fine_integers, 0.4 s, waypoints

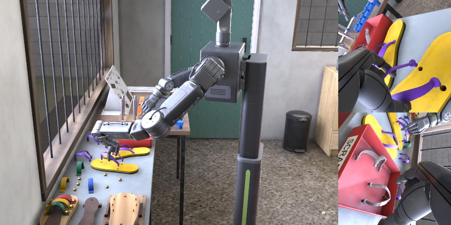R 492 -193 136, 56 -6 -83, 11 99 0, 55, tips 13 -7 104, 13 84 105, 5 37 62, -8 34 55, -18 33 50. L 518 209 56, 14 -5 -99, 20 98 -2, 30, tips 13 -10 103, 13 -67 104, 5 -39 53, -9 -36 47, -19 -35 43. Base. Camera -185 1799 894, 25 -91 -34, -96 -26 1
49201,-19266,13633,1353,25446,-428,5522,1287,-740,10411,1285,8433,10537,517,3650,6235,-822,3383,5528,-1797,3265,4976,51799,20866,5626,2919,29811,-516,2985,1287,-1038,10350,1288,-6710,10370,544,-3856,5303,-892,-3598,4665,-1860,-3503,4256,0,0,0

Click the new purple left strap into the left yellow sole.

49171,-19258,13633,1352,25447,-428,5516,1293,-746,10409,1283,8581,10532,540,3624,6276,-829,3390,5459,-1754,3253,4898,51814,20834,4952,2889,29810,-467,1467,1586,-4841,9248,1750,-2758,8995,539,-3808,5306,-862,-3574,4683,-1818,-3504,4298,4,13,-5
